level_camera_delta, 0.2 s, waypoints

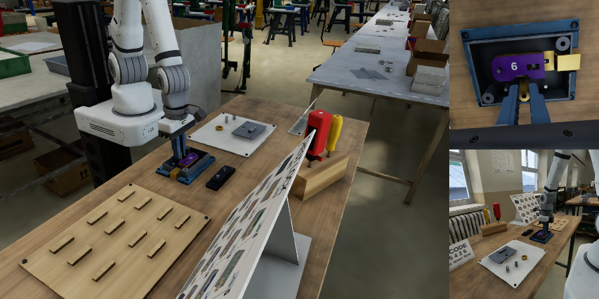R -124 456 729, 1 100 -1, -49 0 -87, 12. Base. Camera 490, 1 52 86, 100 -2 0

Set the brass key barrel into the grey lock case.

R500500500500500500515
